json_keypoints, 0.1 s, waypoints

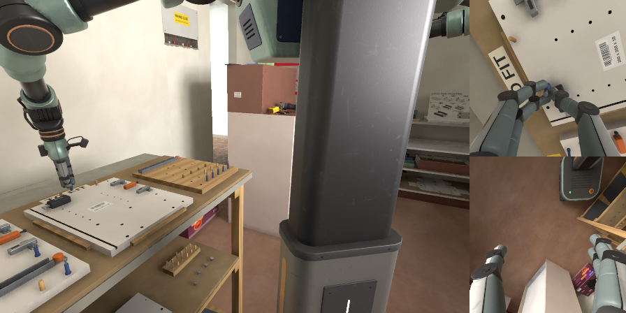R 351 -379 280, 0 0 -100, 0 100 0, 126, tips 0 -75 146, 12 74 147, -12 74 147. L 315 655 87, 14 -2 -99, -90 -42 -12, 0, tips 0 8 145, 12 -8 147, -12 -2 145. Base. Camera -498 266 393, 94 -16 -29, -17 -99 0
{"right": {"points": [351.2, -379.5, 399.9, 350.9, -452.5, 279.9, 350.9, -306.4, 280.0], "thumb": [0.0, -74.9, 145.6], "index": [11.5, 73.6, 146.7], "middle": [-11.5, 73.6, 146.7]}, "left": {"points": [298.7, 657.8, 205.7, 306.3, 651.3, 85.7, 324.3, 659.7, 88.1], "thumb": [0.0, 7.5, 144.7], "index": [11.5, -8.3, 146.7], "middle": [-11.5, -1.7, 145.0]}, "base": [0.0, 0.0, 0.000]}

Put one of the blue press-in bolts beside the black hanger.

{"right": {"points": [351.1, -380.4, 399.1, 351.0, -453.4, 279.0, 351.0, -307.3, 279.2]}, "left": {"points": [273.7, 711.7, 195.9, 281.2, 705.7, 75.9, 299.5, 713.3, 78.3], "thumb": [0.0, 1.5, 142.1], "index": [11.5, 0.5, 142.9], "middle": [-11.5, 0.2, 143.9]}, "base": [-0.1, 0.0, 0.000]}
